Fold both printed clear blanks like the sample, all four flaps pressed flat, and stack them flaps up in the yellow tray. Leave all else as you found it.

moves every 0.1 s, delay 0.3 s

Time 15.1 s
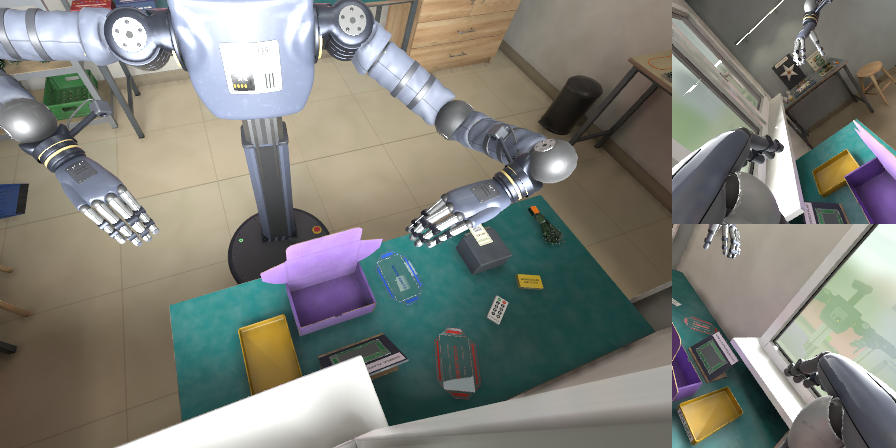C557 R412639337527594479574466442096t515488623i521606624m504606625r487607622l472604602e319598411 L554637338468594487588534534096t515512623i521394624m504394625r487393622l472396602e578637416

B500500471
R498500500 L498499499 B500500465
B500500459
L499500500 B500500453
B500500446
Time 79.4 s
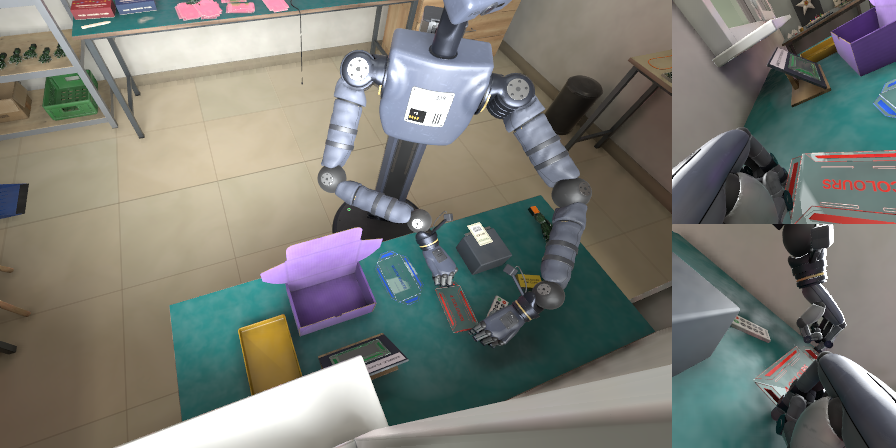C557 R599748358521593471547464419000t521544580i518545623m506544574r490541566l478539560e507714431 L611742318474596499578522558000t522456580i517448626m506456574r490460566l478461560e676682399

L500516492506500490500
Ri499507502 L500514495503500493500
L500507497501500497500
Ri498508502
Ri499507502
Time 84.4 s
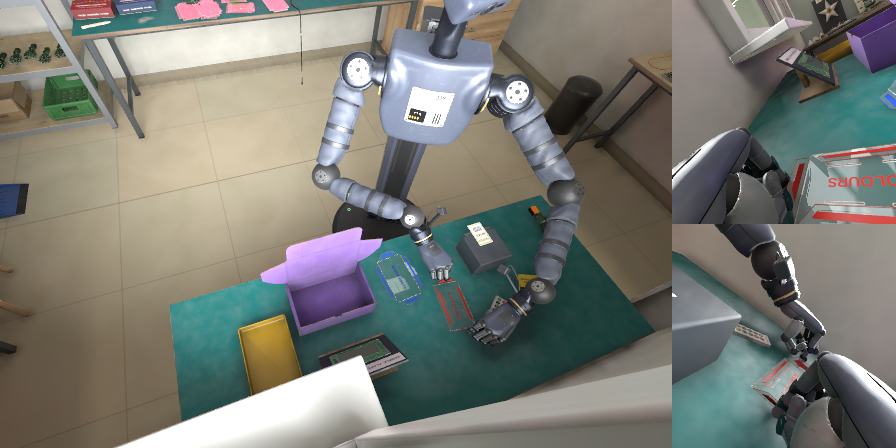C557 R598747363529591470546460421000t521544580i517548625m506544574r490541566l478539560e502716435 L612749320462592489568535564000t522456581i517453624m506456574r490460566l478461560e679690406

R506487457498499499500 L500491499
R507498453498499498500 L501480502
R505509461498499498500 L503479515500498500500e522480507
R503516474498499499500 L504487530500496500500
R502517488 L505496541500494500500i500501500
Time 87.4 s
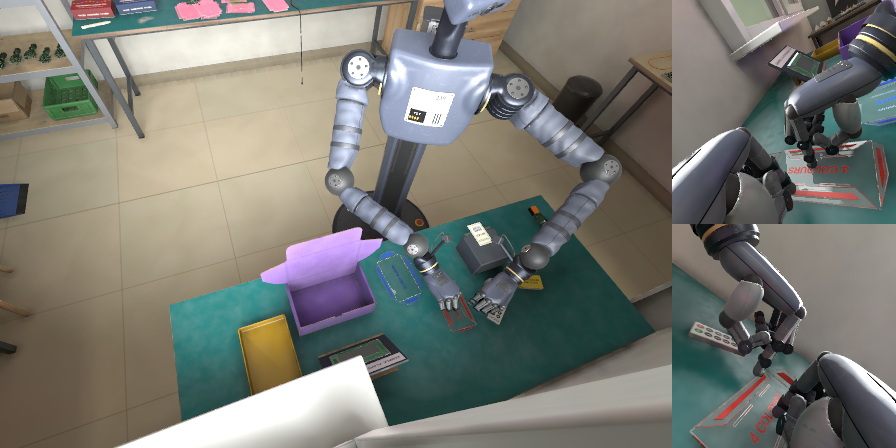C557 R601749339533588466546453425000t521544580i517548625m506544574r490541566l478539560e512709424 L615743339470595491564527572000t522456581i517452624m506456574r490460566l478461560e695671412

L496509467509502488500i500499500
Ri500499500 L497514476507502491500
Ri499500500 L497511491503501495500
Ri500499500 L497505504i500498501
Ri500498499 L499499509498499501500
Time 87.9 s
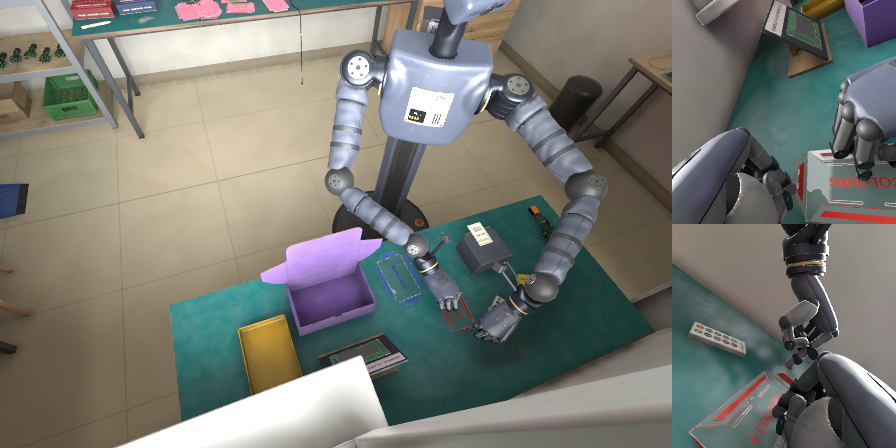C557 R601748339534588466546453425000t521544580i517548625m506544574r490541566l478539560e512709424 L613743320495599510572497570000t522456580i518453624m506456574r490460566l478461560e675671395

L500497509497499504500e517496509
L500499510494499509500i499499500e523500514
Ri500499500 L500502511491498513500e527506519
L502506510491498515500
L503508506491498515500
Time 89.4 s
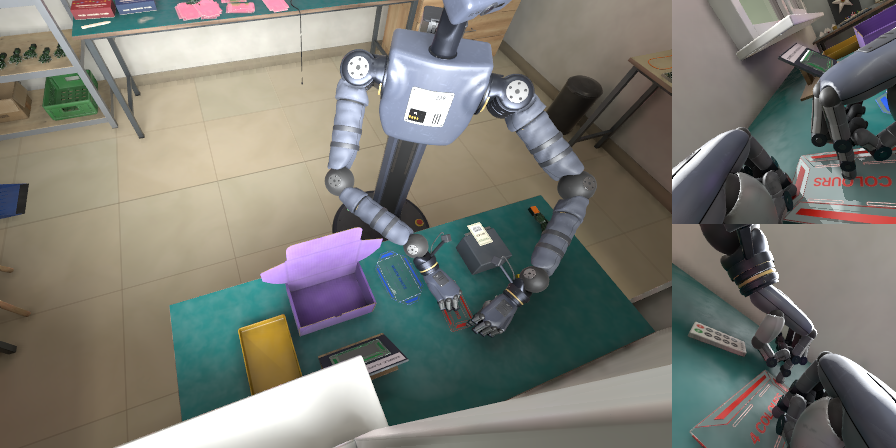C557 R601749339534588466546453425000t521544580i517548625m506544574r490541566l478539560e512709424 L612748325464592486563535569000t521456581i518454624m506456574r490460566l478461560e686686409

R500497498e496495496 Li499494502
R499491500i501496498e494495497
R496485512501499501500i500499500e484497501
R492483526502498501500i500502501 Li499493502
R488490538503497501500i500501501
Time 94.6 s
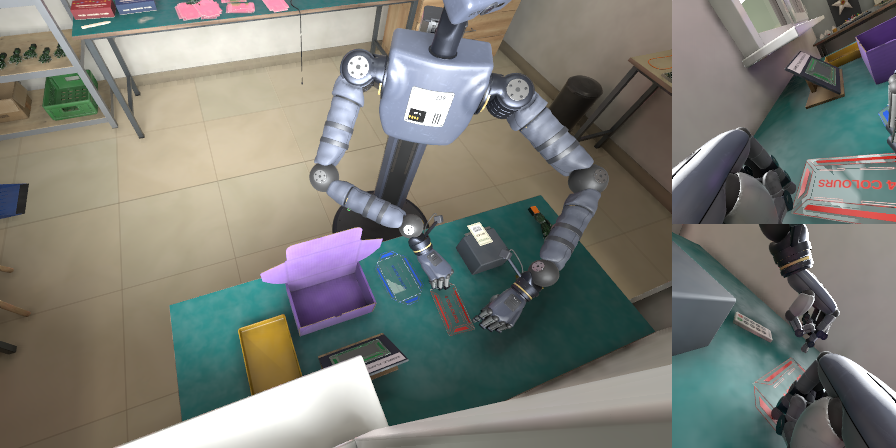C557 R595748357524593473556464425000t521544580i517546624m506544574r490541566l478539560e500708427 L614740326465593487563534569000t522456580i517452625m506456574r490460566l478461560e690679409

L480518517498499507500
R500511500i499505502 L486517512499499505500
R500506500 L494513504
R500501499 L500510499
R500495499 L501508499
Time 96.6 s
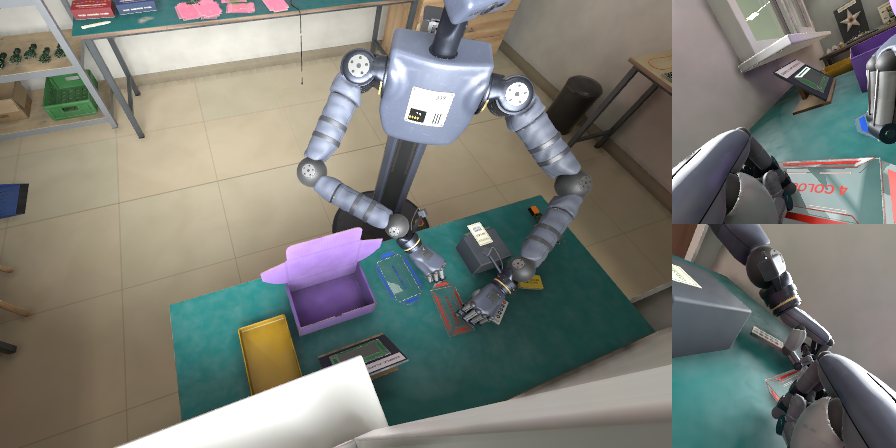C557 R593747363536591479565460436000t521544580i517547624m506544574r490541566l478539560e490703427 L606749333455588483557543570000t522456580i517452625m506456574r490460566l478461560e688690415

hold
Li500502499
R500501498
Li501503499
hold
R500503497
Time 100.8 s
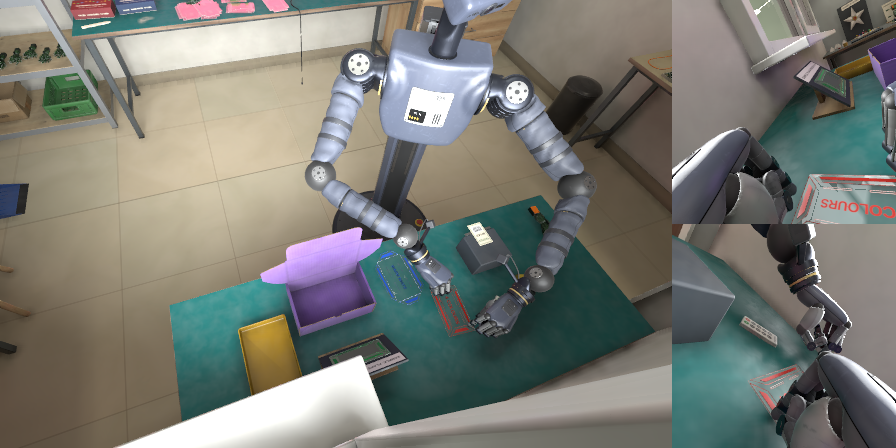C557 R595748353528593477568464436000t521544580i517546624m506544574r490541566l478539560e497697419 L610740322456588484558541570000t522456581i518453624m506456574r490460566l478461560e686686409

R500503499
R500498499
R502494493499502499500
R507494480497506495500
R512497469495509491500i500499500
R514499462493511490500i500498499
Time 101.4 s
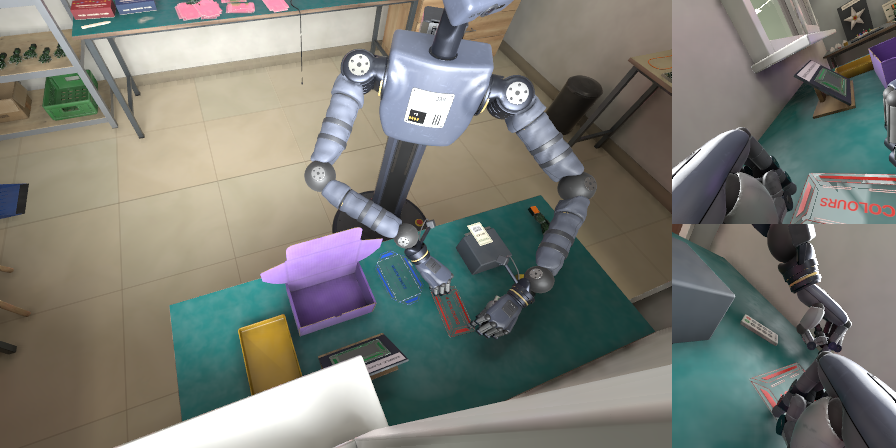C557 R594748353527594479568466435000t521544580i517550625m506544574r490541566l478539560e497697419 L610741321456588484558541570000t522456580i518453624m506456574r490460566l478461560e686686409

R513500462493511490500
R511501469494510491500
R507501478496507494500i500498500
R503500489498504497500i500497499
Ri500499500
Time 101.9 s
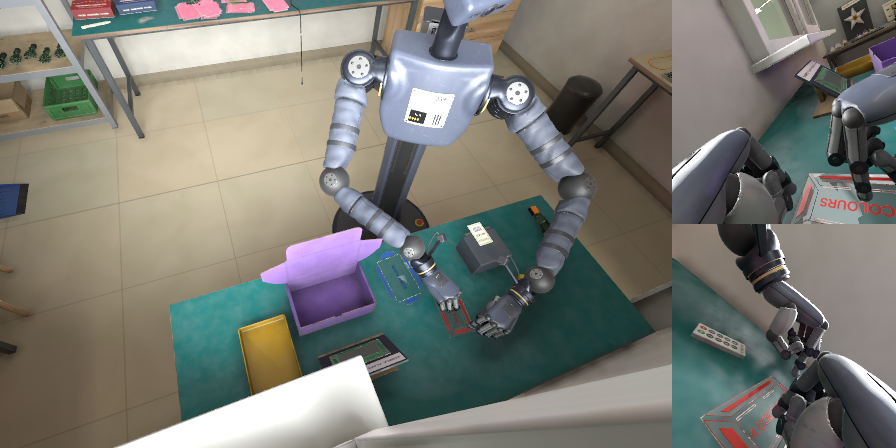C557 R600746336535587466552452429000t521544580i517548624m506544574r490541566l478539560e510705421 L610741321456589484558541570000t522456580i518453624m506456574r490460566l478461560e686686409

Ri500501500
hold
hold
hold
R500499502i500502501
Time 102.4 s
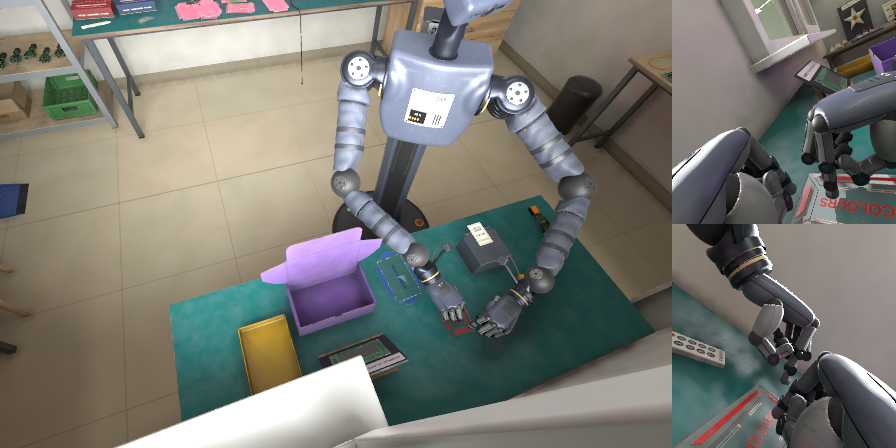C557 R602746330538584461544446428000t521544580i517547624m506544574r490541566l478539560e517708422 L610740321456588484558541570000t522456580i518453624m506456574r490460566l478461560e686686409

R500499503
hold
hold
R500500500
hold
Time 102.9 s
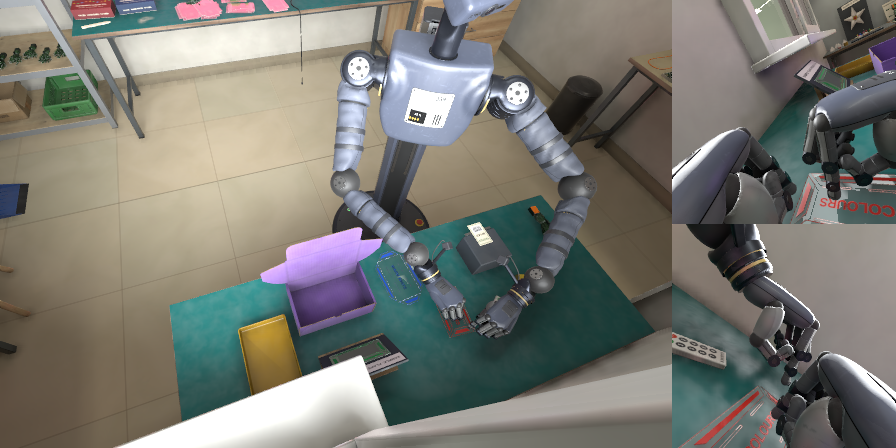C557 R602746331538584460544446428000t521544580i518547624m506544574r490541566l478539560e517709423 L610741322456588484558541570000t522456580i518453624m506456574r490460566l478461560e686686409

R500502500
R501506499
R501510498
R501509499
R500507503
R499504510i499501500
R499504518500499500500
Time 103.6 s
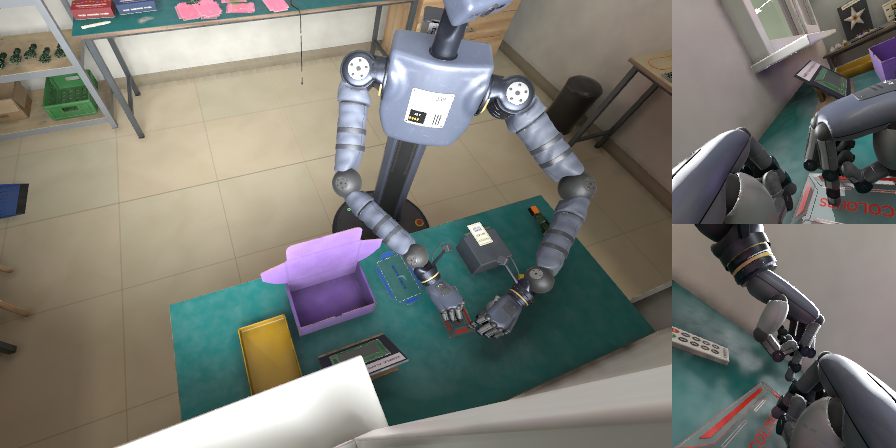C557 R603748330538584461544446428000t521544580i518547624m506544574r490541566l478539560e518709423 L610741322456588484558541570000t522456580i518453624m506456574r490460566l478461560e686686409

R499503526
R499503533500499500500
R499503538
R499503540501499500500i500499500
R498503541e485515527
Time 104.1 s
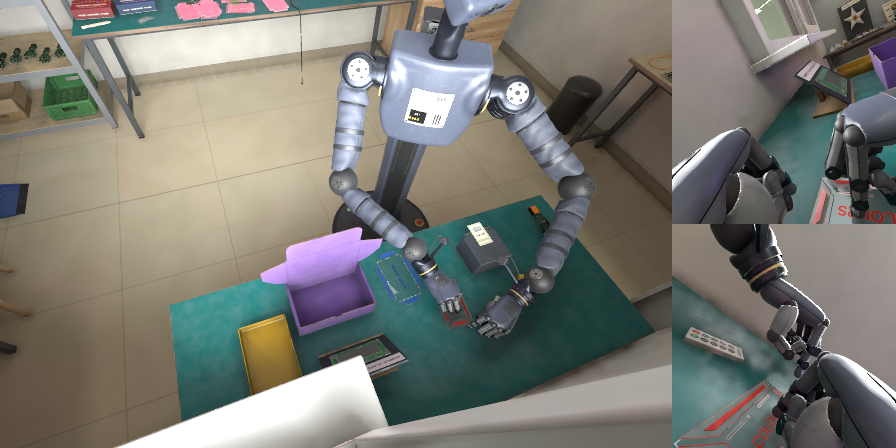C557 R603749339538583460545446429000t521544580i517549625m506544574r490541566l478539560e516714428 L610741321456588484558541570000t522456580i518453624m506456574r490460566l478461560e686686409

R496503541500499501500
R495503542500498501500i500497499
R493503541
R490503540501499500500i501495498
R487503540501499500500i501494498
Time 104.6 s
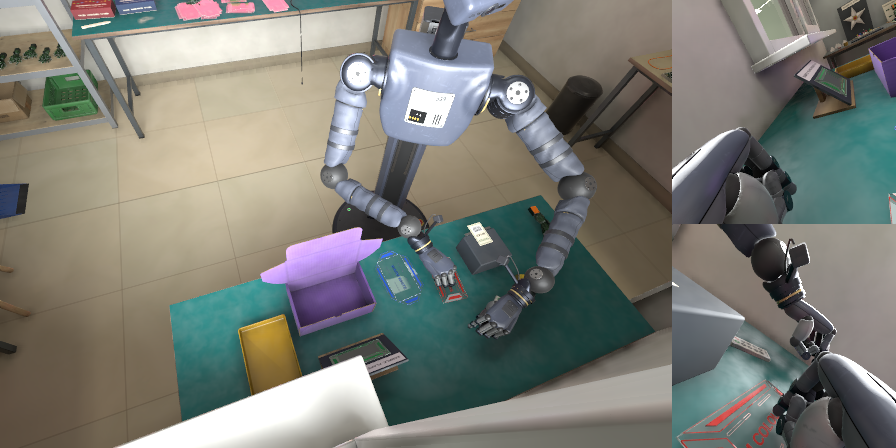C557 R602749360539583461546445430000t521544580i517551626m506544574r490541566l478539560e509723443 L610741321456588484558541570000t522456580i518453624m506456574r490460566l478461560e686686409

R486503540501498500500i501495498
R485503539i501495498
R485503539
R485503538501499501500i501494498
R487503534i501493498
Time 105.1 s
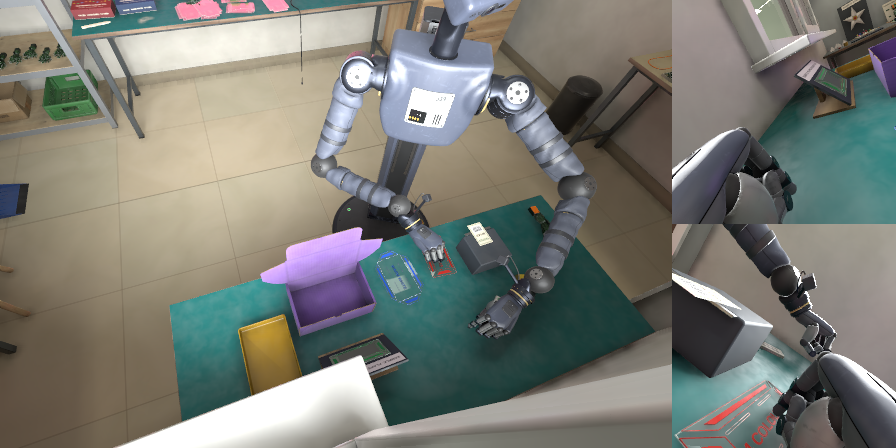C557 R596749381540583462548445431000t521544580i517551625m506544574r490541566l478539560e500728459 L610741322456588484558541570000t522456580i518453624m506456574r490460566l478461560e686686409

R489503529500499500500i501493498
R492503522500499500500
R494500514i501492497e490496507 L494500503500502500500
R497494507e492496498 L480501510499506501500
R493490499501502500500e495498498 L467502518499509501500
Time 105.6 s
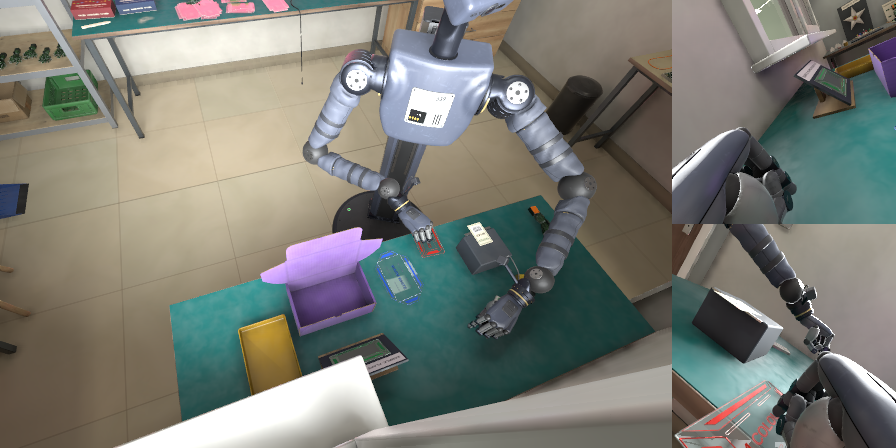C557 R590749398541583462549445432000t521544580i517549625m506544574r490541566l478539560e491729475 L610741322456588484558541570000t522456580i518453624m506456574r490460566l478461560e686686409

R480490487501508500500i500499500 L459502523499512501500
R468493478500513500500i500502501 L456501524499513502500
R462497473500516500500i499504501 L454501525499513502500
R461499472500518500500 L455501525499513502500e483509493
R461500472500518500500 L455503525499513502500e480509492
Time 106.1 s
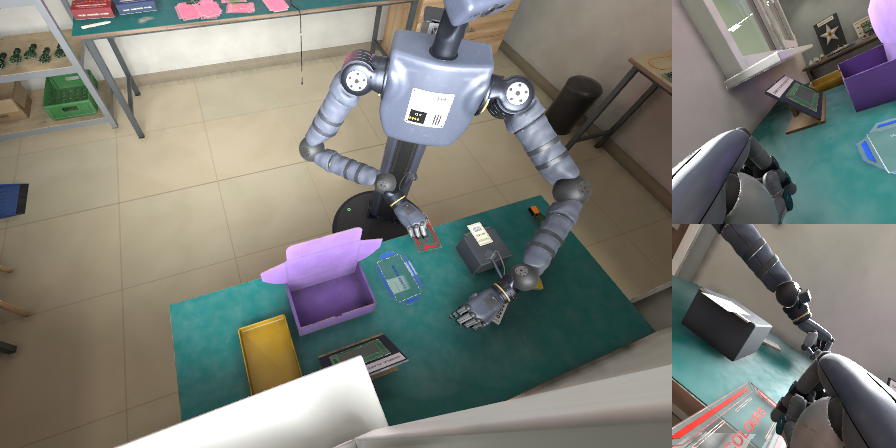C557 R583745397538584460544446428000t521544580i518544623m506544574r490541566l478539560e488727477 L596741330453588490567543560000t522456580i518453624m506456574r490460566l478461560e683689408

R464500474500517501500 L458506523499512502500e479511493
R469501478500514501500 L467510519499510502500
R478501484500510500500 L478511513500507501500
R489500492499505500500 L489506506
hold
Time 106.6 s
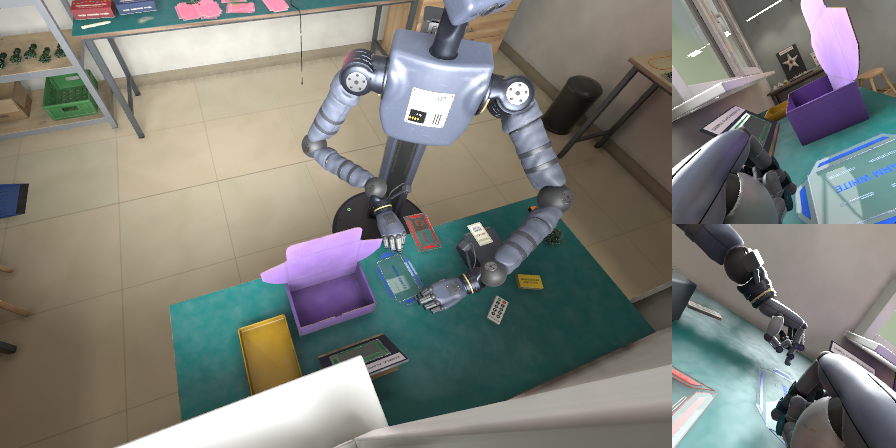C557 R563745382524584451520446418000t521544580i518545623m506544574r490541566l478539560e490728483 L572743343448586500577547542000t522456580i518453624m506456574r490460566l478461560e673694404

hold
hold
hold
hold
L500499501
L500498501
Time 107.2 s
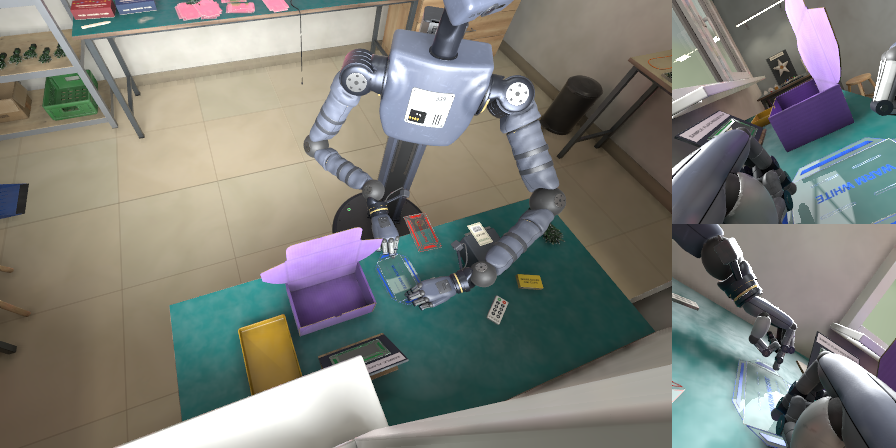C557 R558745379521583449514446417000t521544580i518545623m506544574r490541566l478539560e492729484 L568745346448585502579547539000t522456580i518453624m506456574r490460566l478461560e669698404

hold
hold
hold
R500505500 L501506500
R500510500 L501511500
R500512500 L500511501
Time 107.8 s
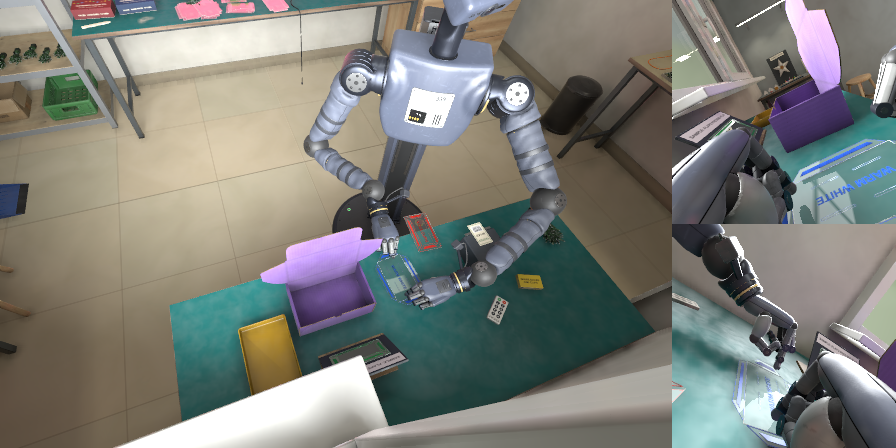C557 R558745379520583449514446417000t521544580i518545623m506544574r490541566l478539560e492729484 L568745346448585502579547539000t522456580i518453624m506456574r490460566l478461560e669697404

R501509499 L500509500
R505505496500497500500 L504505496500499500500
R511504492501494500500 L509504491500498500500
R517504486501493500500 L514504486500497500500i499499500
R521504483501492500500i500503501 L518503483500496500500
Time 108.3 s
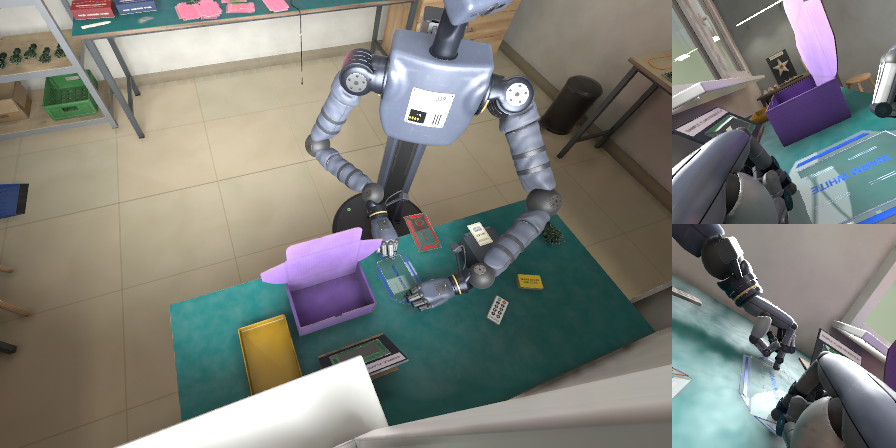C557 R559749379521583448515445418000t521544580i518545623m506544574r490541566l478539560e493730485 L568749346448585502579548539000t522456580i518453624m506456574r490460566l478461560e668700405

R526504482501492500500 L522503481500496499500
R529504480501492501500i499503501 L524503480500497499500i499498501e503496499
R532504481501492500500i499504501 L526503482500497500500
R533504483500492500500e512496468 L527503483500497500500
R534503486500492500500i499504501 L529503486500497499500
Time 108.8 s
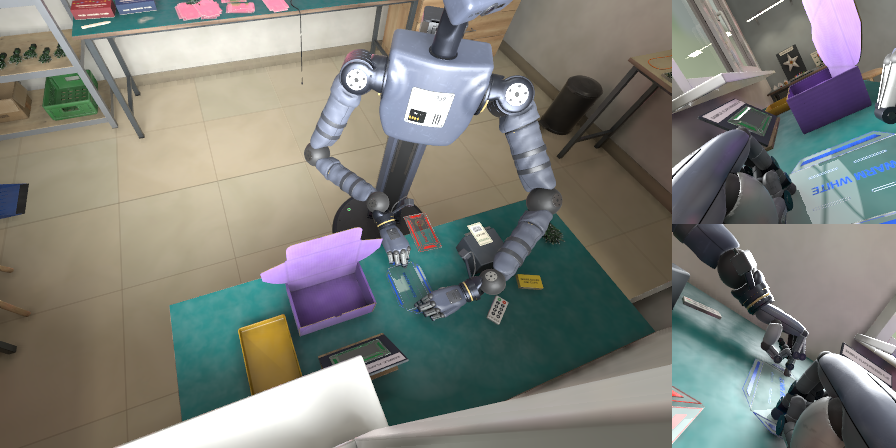C557 R569749371528583452526445420000t521544580i518546624m506544574r490541566l478539560e493729473 L576749338448585498576548544000t522456580i517453624m506456574r490460566l478461560e669700406

R535503488501492500500i499505502 L531503488500496499500
R536504490501492500500 L532503490501496500500
R536503491500492500500 L531503491501497500500
R533503492500493500500 L529503493500497499500
R529503493501493500500i500502500 L526503494500496499500e511496504
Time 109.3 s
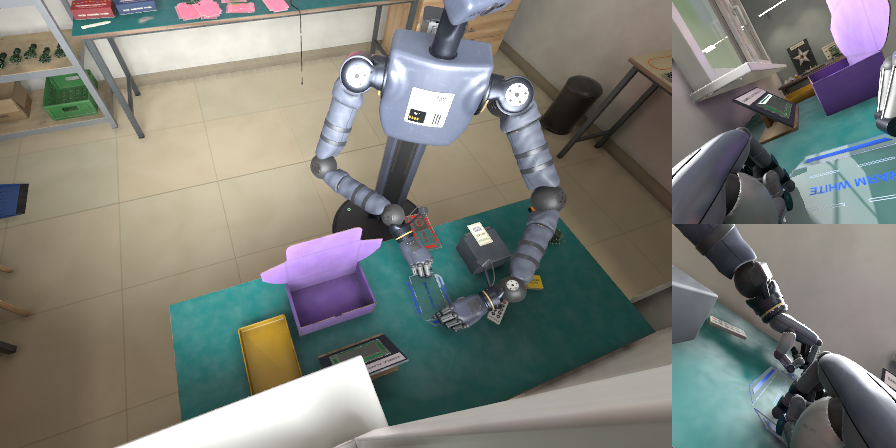C557 R587749364534583457537446425000t521544580i517549625m506544574r490541566l478539560e500727456 L591749330448585495574548548000t522456580i517448626m506456574r490460566l478461560e672699407

R524503495501492500500 L521503496500496500500
R517502496500492501500i500499500 L516502496500497500500
R509497497i500497500 L508497498i500504499
R502492501501498500500i500496499 L504493501501499499500
R494491511504496503500i500497499 L504494513502497497500i501505499
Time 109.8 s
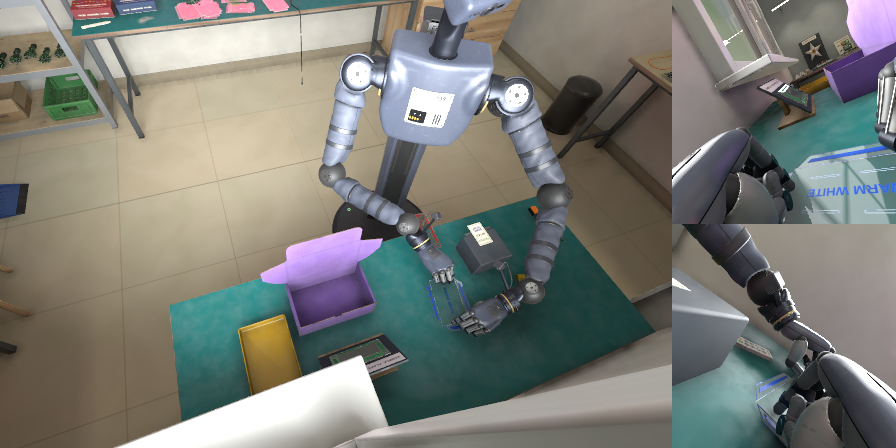C557 R602749360540583462547445431000t521544580i517553625m506544574r490541566l478539560e507724444 L604749327448585492570548552000t522456580i516448626m506456574r490460566l478461560e677698410

R487493521508494506500 L505497525503495495500i500502500
R486496523508494507500i500499500 L506500531503495494500
R488499520507495506500 L506501530503495495500i500499500e525479511
R493500511504496504500 L504504519503497497500
L502508506
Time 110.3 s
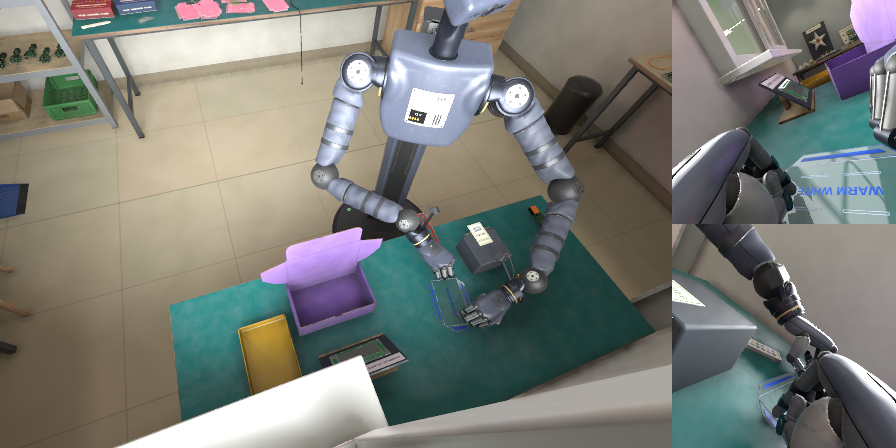C557 R600746366537588471556454431000t521544580i517549625m506544574r490541566l478539560e500718438 L607747334453588492570543558000t522456580i517453624m506456574r490460566l478461560e684694414

L500510500i500498501
R500501500 L500511500i500498501
L500512500i499498501
Li499497501
Li499496501
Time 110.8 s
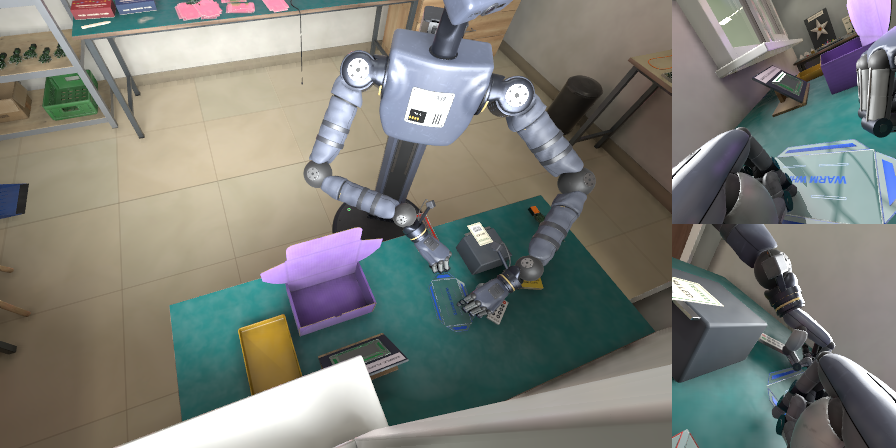C557 R597746370534591477561459432000t521544580i517548624m506544574r490541566l478539560e495713435 L608748340456589492569539561000t521457581i518455624m506456574r490460566l478461560e691689417

Li499495502
hold
Li499497501
R500501497
R500501495 Li499497501
hold
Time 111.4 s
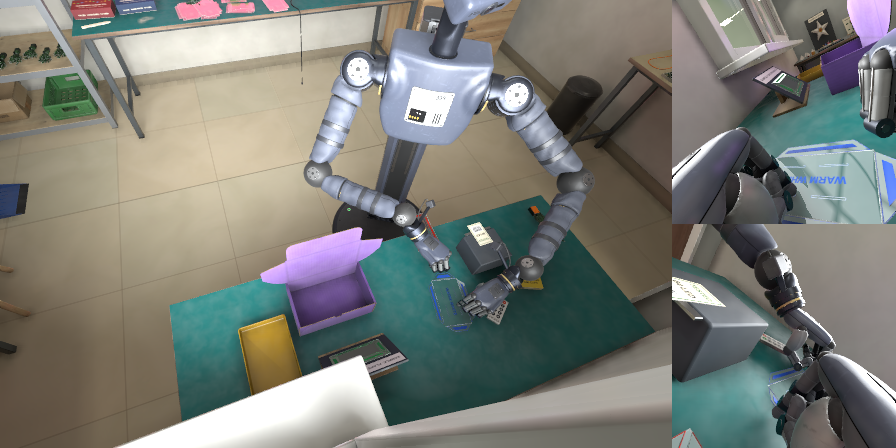C557 R598746371534591476561459432000t521544580i517548624m506544574r490541566l478539560e495714435 L608748340456589492569539561000t522456580i518454624m506456574r490460566l478461560e691690417

Li499496501
hold
Li499496502
R499503498 Li499494502
R497508497501501500500
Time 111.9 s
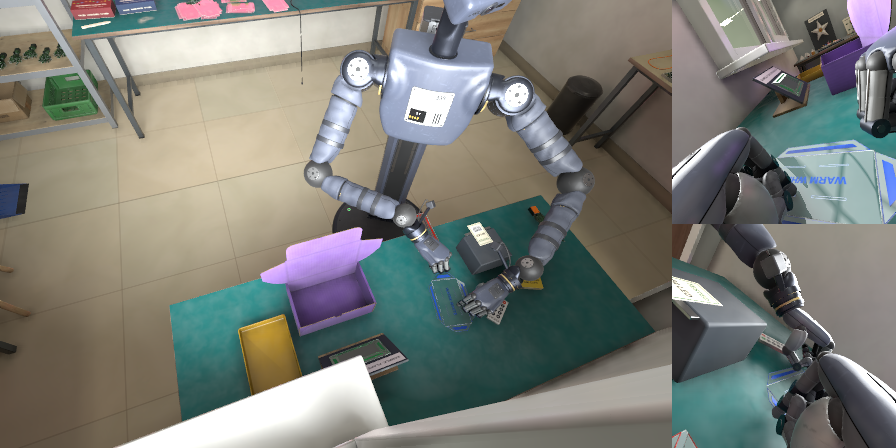C557 R598746370534591476561459432000t521544580i517548624m506544574r490541566l478539560e495713435 L608748340456589492569539561000t522456580i518454623m506456574r490460566l478461560e691690417

R496512496501502500500
R497508493 Li498493502
R500503491 Li499494502
R501503491 Li499494502
R501502493 Li499494502
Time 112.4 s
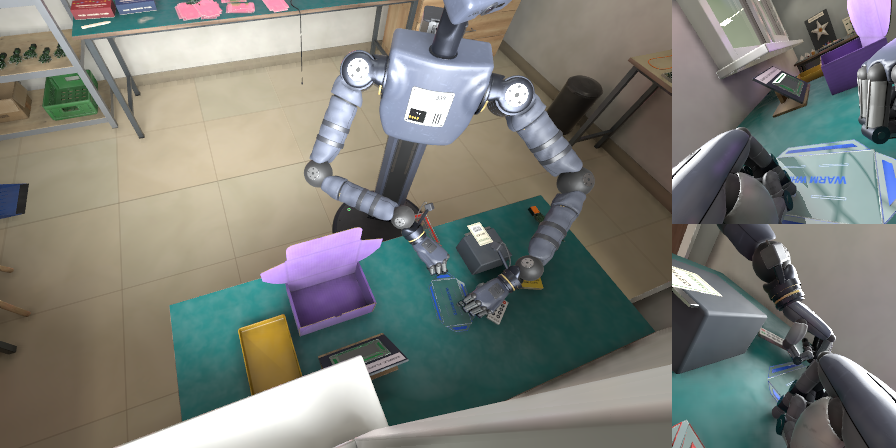C557 R596749369534591476560459431000t521544580i517547624m506544574r490541566l478539560e495714436 L608748340456589492569539561000t522456580i518454624m506456574r490460566l478461560e691690417

R500500494e499496495 Li499496502
R500498494
R500497493 Li499498501
R501496493i499503501 Li500501499
R501496493500500502500 Li500503499
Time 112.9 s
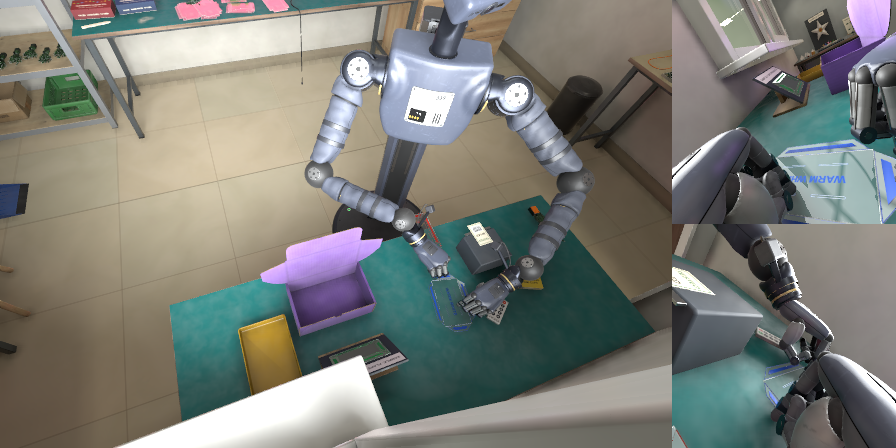C557 R597748367534591477560460431000t521544580i518544623m506544574r490541566l478539560e496713434 L609748340456589492569539561000t522456580i517452625m506456574r490460566l478461560e691690417

R500497491500500504500 Li500501499
R499499489500500506500i499505502 Li500504499
R498502487500500506500i499507502 Li501505498
R500505489500499505500 Li501506498
R501505493i499504501 Li501506498
